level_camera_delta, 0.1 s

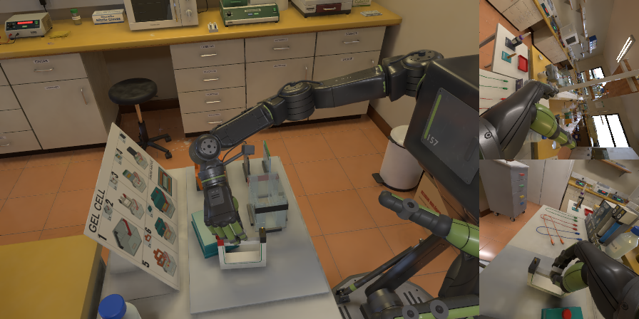R -23 652 528, 33 94 -8, 1 -8 -100, 8, tips 15 33 124, 24 56 125, 6 56 125, -10 40 65, -21 39 59. L 136 281 198, -97 -17 18, 23 -33 92, 96, tips 15 12 123, 21 -106 124, 4 -106 125, -13 -107 122, -28 -104 102. Base. Camera 1586, -2 62 78, 100 4 0

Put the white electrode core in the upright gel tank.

R500489499500500500492t502523491i498490496m499490495r500500497l501500497 L500500500500500500500 B500500500
